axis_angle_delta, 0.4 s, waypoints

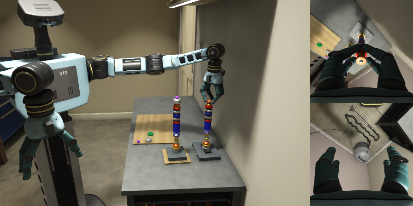R 530 -172 312, 0 0 -100, 0 100 0, 112, tips 19 -66 131, 19 66 131, -19 66 131, -19 -66 131. L 518 560 286, -1 -1 -100, 100 4 -1, 1, tips 19 9 129, 19 -8 128, -19 -20 132, -19 19 132. Base. Camera 1080 -300 658, -70 62 -36, 67 74 -2

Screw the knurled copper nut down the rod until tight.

right position: 0.0 -0.1 -0.1; rotation: 1.00 0.02 -0.06 0.1
left position: 1.0 -0.3 0.0; rotation: 0.00 -0.01 -1.00 30.7; gripper: 0.0; thumb: 0.0 0.0 0.0; index: 0.0 0.0 0.0; middle: 0.0 1.1 -0.3; ring: 0.0 -1.0 -0.3
base: 0.0 0.0 0.0
